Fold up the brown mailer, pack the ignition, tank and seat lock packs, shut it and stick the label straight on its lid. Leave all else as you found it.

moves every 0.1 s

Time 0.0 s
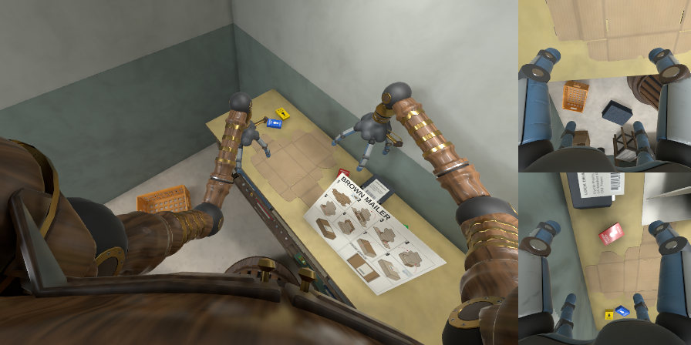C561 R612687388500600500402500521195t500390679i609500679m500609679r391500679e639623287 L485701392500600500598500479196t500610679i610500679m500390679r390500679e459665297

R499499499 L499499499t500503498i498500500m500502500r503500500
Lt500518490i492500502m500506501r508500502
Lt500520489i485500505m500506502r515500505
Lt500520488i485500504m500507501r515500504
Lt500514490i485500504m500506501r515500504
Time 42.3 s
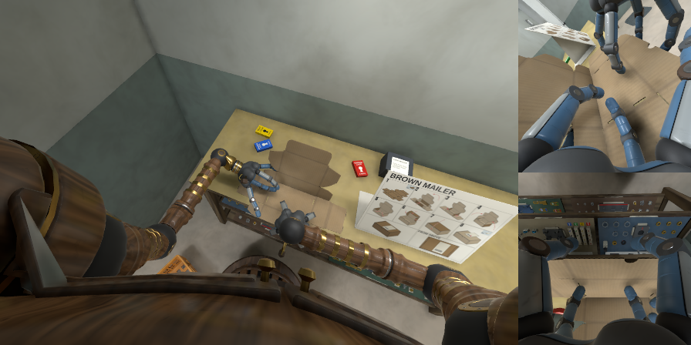C561 R539727315515592535460473588130t500425679i575500679m500575679r426500678e624655252 L519716351587534464462500408196t500647656i515500679m496421679r485501678e423669281

R509500518493500504500
R505499512489500505500
R504496509487500506500t500503500
R504496507484500507500i497501499m499497500r505500500
R503496506483500507500t500508500i491502499m499493500r510500500
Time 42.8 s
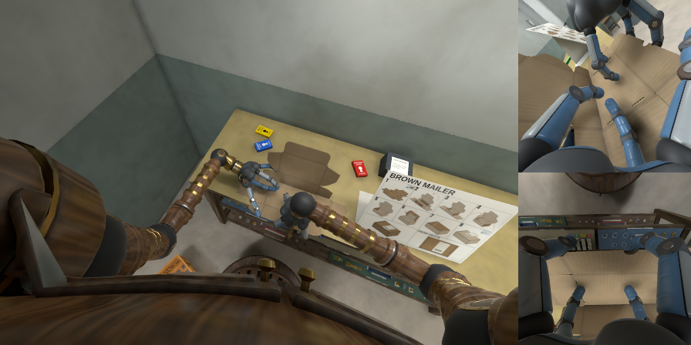C561 R541726320506598516462487592133t500422679i575498679m501574678r426499678e624655253 L519716352587533465462501407196t500647656i515500679m496421679r485499678e423669282

R502496506482500507500t500511500i486503499m498488500r514500500
R502496505481500508500t500510500i489503500m497489500r513501500
R503496505481500508500t500507500i495503500m497493500r507501500
R504497505482500507500t500502500i500502501m499497501r498501501 L500504496501501502500
R504497504483500507500t500499500i502501500m499500501r493501501e492500519 L500504495503501507500
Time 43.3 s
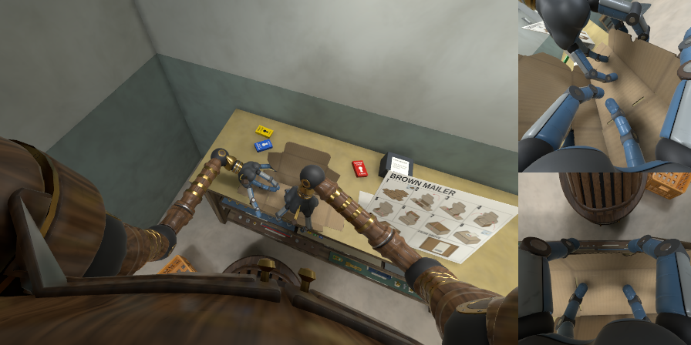C561 R541721322492598483461512591122t500427679i569500679m501569678r436498678e618658257 L519716351586537466462501407196t500647656i515500679m497421679r483499679e423669280

R504497503484500506500i503500500m499502501r491502501e501493525 L499502494504501511500
R503498503486500505500t500498500m499503501e505489527 L499501493504501513500m505499500r496502500
Ri502501500m499504501r491502501 L500500494504501512500m506499500r500502499
Rt500499500 L500500495504501510500m506500500r502501499
R501502499t500499500m499506501 Lm505505500r502500500
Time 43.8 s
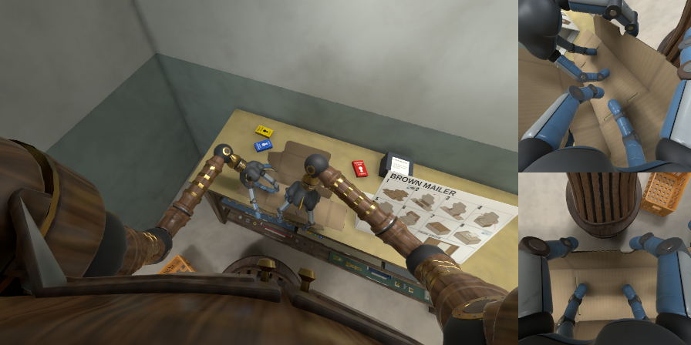C561 R542719323487595471460522589124t500425679i574498679m501569678r434499678e619654264 L519717350576557469462501408196t500647656i515500679m502415678r479501679e420669277

Ri500501500 Lm503510500
Rt500499500i500502500m499505501r494501501 L501500497500501501500m500515501
Ri500502500 Lm498515501
Lm496515500
L500500497m494515500
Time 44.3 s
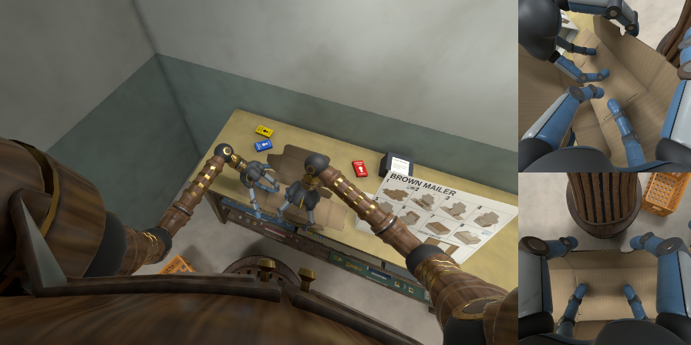C561 R542719323487595470460522589125t500424679i575498679m501569678r434499678e619654265 L519717350576557469462501407196t500647656i515500679m501420679r480501679e420669278

Rr493501501 Lm494514500
R501503499498501500500 Lm494513500
Ri500502500 Lm496511500
Lm498508500
Lt500492508m500503500
